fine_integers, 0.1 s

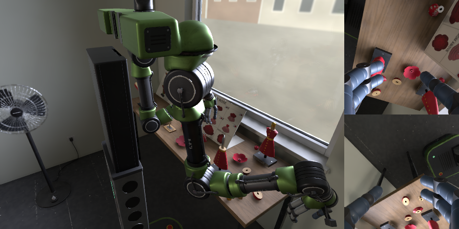R 389 -503 1076, 7 15 -99, -91 42 0, 57, tips 0 -38 146, 12 36 146, -12 36 146. L 478 178 1076, 7 -15 -99, 91 42 0, 55, tips 0 37 145, 12 -35 147, -12 -35 147. Base. Camera -204 -725 1737, 36 79 -49, 90 -43 -2
38906,-50318,107564,-16129,25260,1370,5681,0,-3767,14569,1152,3622,14641,-1152,3626,14647,47773,17765,107573,16099,25255,-1395,5502,0,3679,14537,1152,-3536,14668,-1151,-3529,14693,0,0,0

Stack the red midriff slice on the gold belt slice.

38842,-50269,107621,-16132,25262,1353,5726,0,-3794,14571,1151,3658,14645,-1151,3616,14652,47686,17829,107601,16092,25243,-1410,5538,0,3660,14574,1152,-3489,14672,-1151,-3483,14697,945,-3375,279
